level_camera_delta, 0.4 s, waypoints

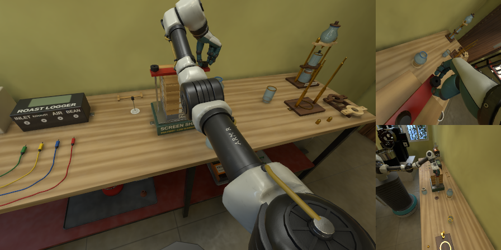R 91 302 700, 0 100 0, 81 0 59, 34, tips 13 21 124, 24 72 126, 6 70 125, -10 43 56, -22 41 51. Base. Head -42 40. Camera 602, 4 69 72, 100 -6 0

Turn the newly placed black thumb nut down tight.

R500500500500500500512t502495500i500505500m500507500r500496508l500498506 B500500500
